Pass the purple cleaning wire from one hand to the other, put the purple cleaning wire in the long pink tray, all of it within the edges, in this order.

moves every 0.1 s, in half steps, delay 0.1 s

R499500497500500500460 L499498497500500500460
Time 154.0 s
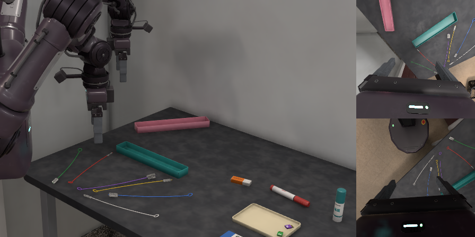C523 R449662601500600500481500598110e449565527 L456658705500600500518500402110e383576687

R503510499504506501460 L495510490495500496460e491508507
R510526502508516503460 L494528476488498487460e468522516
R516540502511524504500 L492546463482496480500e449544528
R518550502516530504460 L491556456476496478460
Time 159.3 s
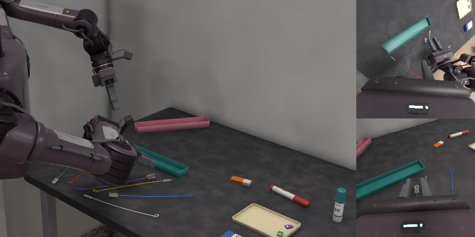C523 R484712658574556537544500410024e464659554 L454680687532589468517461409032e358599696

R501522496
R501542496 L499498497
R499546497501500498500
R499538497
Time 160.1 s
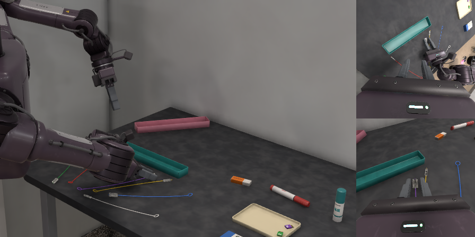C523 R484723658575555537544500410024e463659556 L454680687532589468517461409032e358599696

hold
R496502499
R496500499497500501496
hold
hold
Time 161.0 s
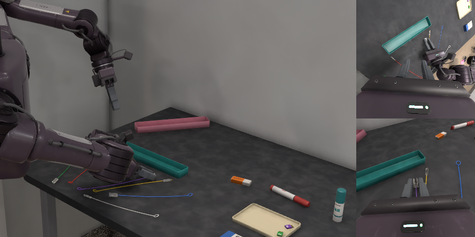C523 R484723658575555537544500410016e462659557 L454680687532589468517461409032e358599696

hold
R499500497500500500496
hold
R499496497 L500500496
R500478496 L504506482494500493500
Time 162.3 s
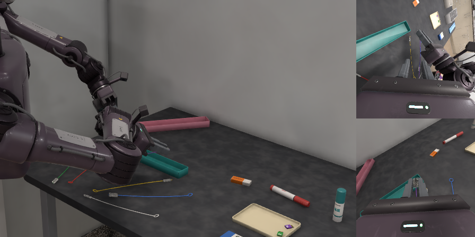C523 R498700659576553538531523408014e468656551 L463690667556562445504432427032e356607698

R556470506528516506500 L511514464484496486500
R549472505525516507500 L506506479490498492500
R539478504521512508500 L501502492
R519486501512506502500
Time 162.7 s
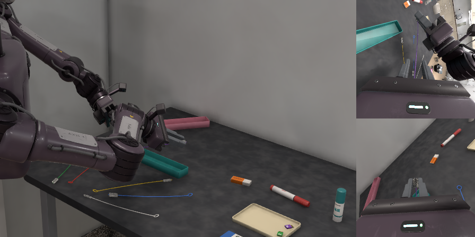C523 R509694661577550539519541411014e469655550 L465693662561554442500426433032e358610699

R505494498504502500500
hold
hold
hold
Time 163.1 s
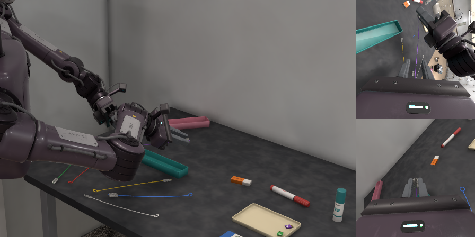C523 R510694661578549539518543411014e469654550 L465693662561554442500426432032e358610699

hold
L512502490500506504500
L528506483502512507500
L535514475499512508500
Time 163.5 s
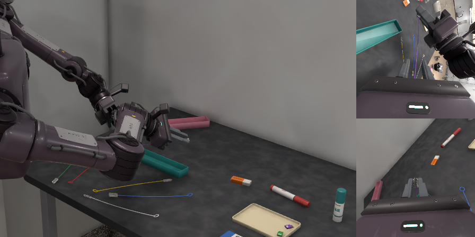C523 R510694661578549539518542411014e469654550 L468693660557555439499426432032e361613701

L535520468500508506500
L526518471501504503500
L511512481
L502504490
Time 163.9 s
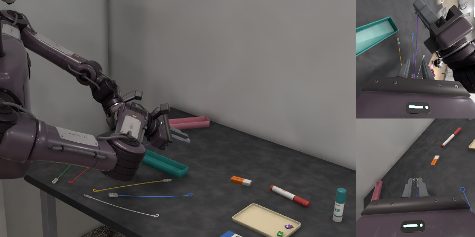C523 R510694661578549539518542411014e469654550 L474698655553557437499426433032e368621704

L500500496
hold
L500498500500500500496
L499498497
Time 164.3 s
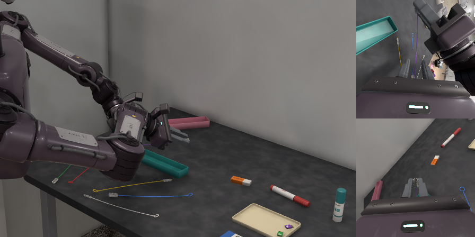C523 R510694661578549539518542411014e469654550 L474698655553557437499426432032e369621704

hold
hold
hold
L498498499500500500496
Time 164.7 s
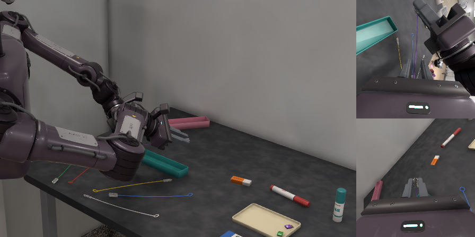C523 R510694661578549539518542411014e469654550 L474698654553557437499426433028e369621704

hold
L498498499500500500496
hold
L499498497502500501496
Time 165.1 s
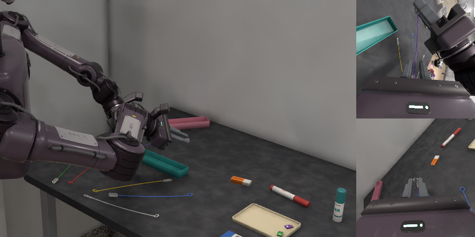C523 R510694661578549539518542411014e469654550 L474698655553557437499426433019e369621704

hold
L499498497500500500496
hold
L499498497500500500497
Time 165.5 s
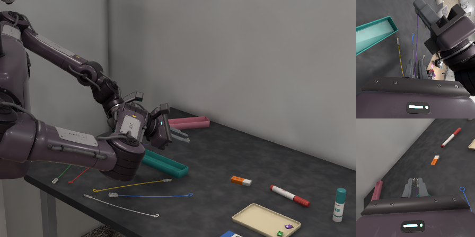C523 R510694661578549539518542411014e469654550 L474698655552557437499426432011e369621704

hold
L499498497501500498497
hold
hold
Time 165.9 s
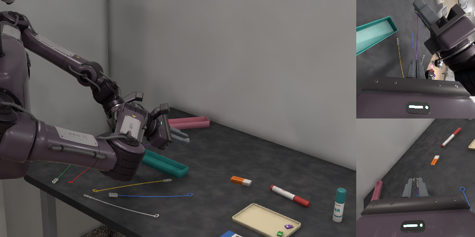C523 R510694661578549539518542411014e469654550 L474698655553557437498426432001e369621704

hold
hold
R499498497500500500530
hold
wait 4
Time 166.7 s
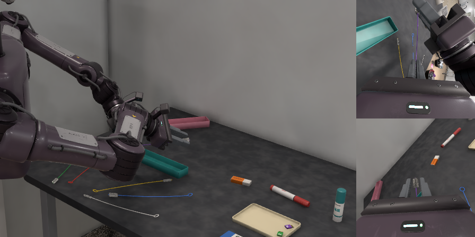C523 R510694661578549539518542411038e469654550 L474698655553557437499426432001e369621704

hold
hold
R486490491
R466478481
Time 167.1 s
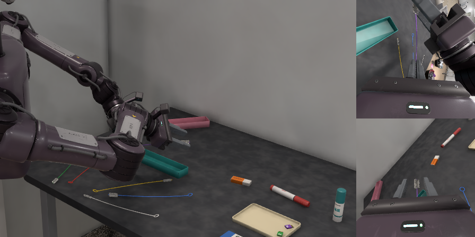C523 R509694661578549539518542411044e469654549 L474698655553557437499426432001e369621704

R454470475 L497498497
R451468471
R462476475 L501500515504500501500
R481488489 L509506546511498504500
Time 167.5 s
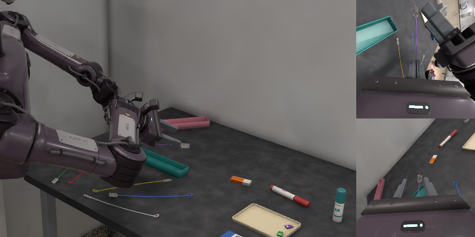C523 R500688656578549540518543411044e470657545 L474698655552557437499427432001e369621704

L515510574519496505500
L519512594523494506500
L519510605525494507500
L519510605527494508500
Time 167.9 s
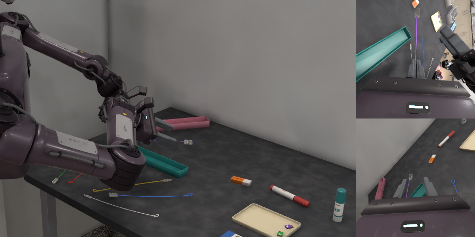C523 R499687656578549539518542411044e469657545 L477700673552568448504437422001e371622704

L519510605527494508500
R500498496 L518510607526492510500
L518510607526492510500
L518510607525494507500
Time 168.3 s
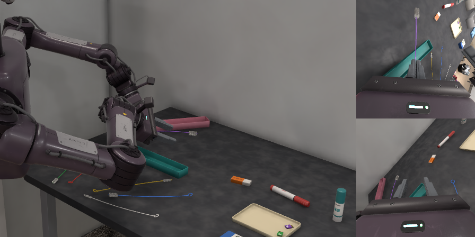C523 R499687655578549539518542411044e470657545 L482703697549580465512454412001e377628706

L518510607527494508500
L516510606526492510500
L516508608526492510500
L516508608526492510500
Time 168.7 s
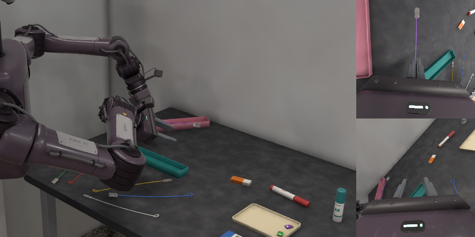C523 R499687656578549539518542411044e470657545 L486705721545588483519472406001e387634706

L516506608527492508500
L516506608527492508500e574508489
L513506598524492509500
L513502586523494508500
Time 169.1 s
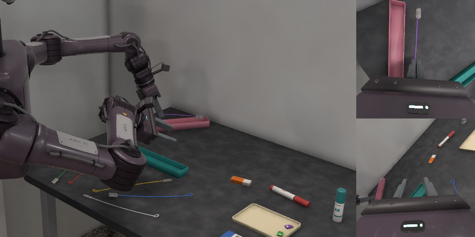C523 R499687656578549539518542411044e470657545 L490708745540592502525491404001e402637703

L508500558517496506500
L503496527
hold
hold
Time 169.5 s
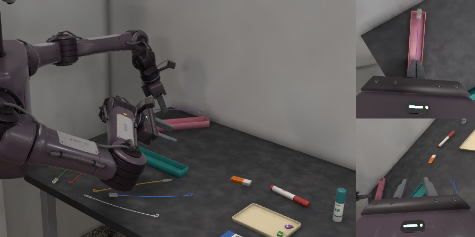C523 R499687655578549539518542411044e470657545 L491708756536593510527500404001e409636701

hold
hold
L498498495
L496498492
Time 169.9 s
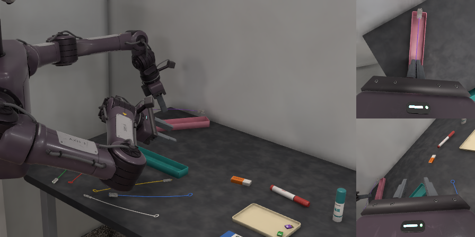C523 R499687655578549539518542411044e470657545 L491708756536593511527501404001e409636701

hold
hold
hold
hold
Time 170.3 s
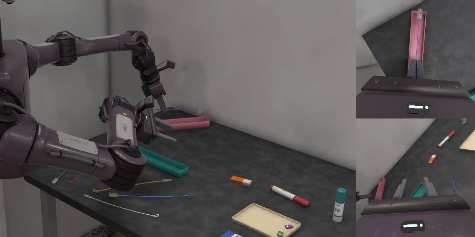C523 R499687655578549539518542411044e470657545 L491708756536593511527501404001e408636702

L498512495503498492500
L496526494506498485500
L491538497504500484500
L493544495502500488500
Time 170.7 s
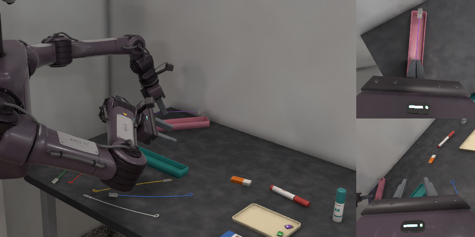C523 R499687655578549539518542411044e470657545 L491712755542590513528501404001e400639703

L498540495
L500530496
L499522497501500498500
L497516497
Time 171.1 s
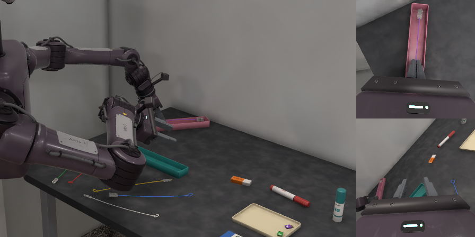C523 R499687655578549539518542411044e470657545 L491721755545588514528500404001e399642703

L496506499
hold
hold
hold
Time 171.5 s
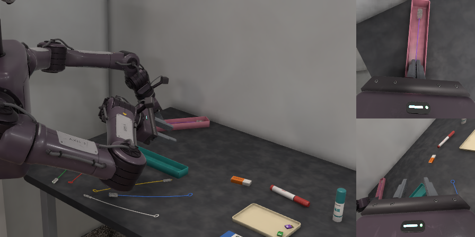C523 R499687656578549539518542411044e470657545 L491723755546588514528500404001e400642703

hold
hold
L498496495500500500508
hold
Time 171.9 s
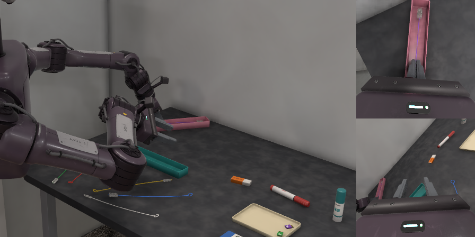C523 R499687655578549539518542411044e470657545 L491723755546588514528500404001e400642703

hold
hold
L497494497
L497474497
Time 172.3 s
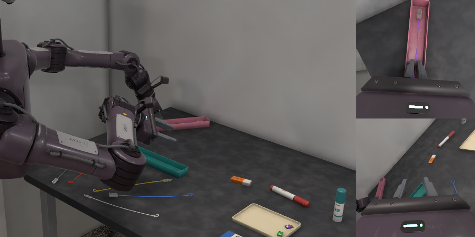C523 R499687655578549539518542411044e470657545 L491723755546588514528500404008e400642703

L495448496500500500536
L488422493
L477406492
L472410490
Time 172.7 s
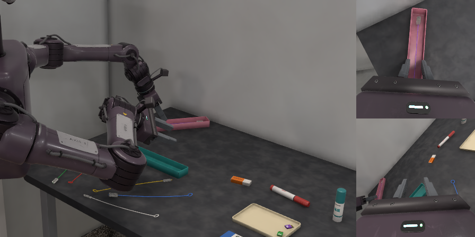C523 R499687656578549539518542411044e470657545 L489710755546588514528500404044e394637705

L472428490
L484460492
L495486496500500500500
hold
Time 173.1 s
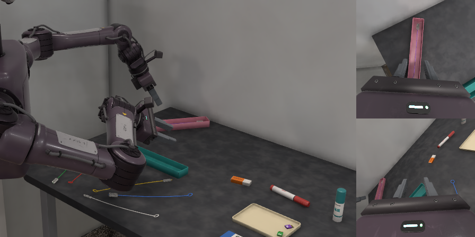C523 R499687655578549539518542411044e470657545 L485698753546588514528500404044e389633706

hold
hold
hold
hold
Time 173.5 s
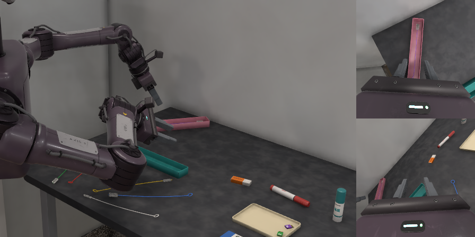C523 R499687656578549539518542411044e470657545 L485698753546588514528500404044e389633706

L496496499
hold
hold
hold
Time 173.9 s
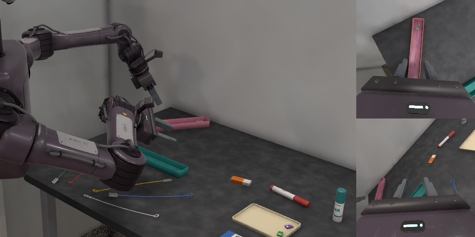C523 R499687656578549539518542411044e470657545 L485698754546588514528500404044e389633706

hold
hold
hold
hold
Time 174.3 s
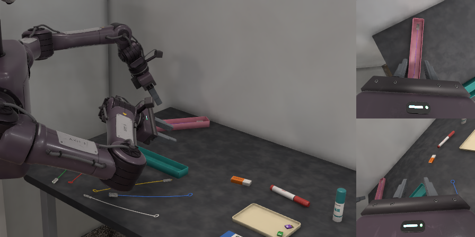C523 R499687655578549539518542411044e470657545 L485698754546588514528500404044e389633706

hold
hold
hold
hold
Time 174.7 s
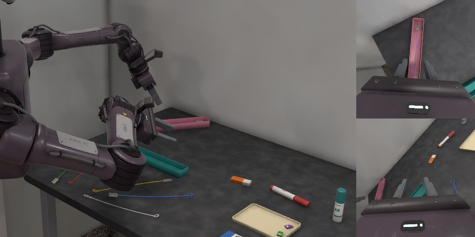C523 R499687655578549539518542411044e470657545 L485698754546588514528500404044e389633706

done
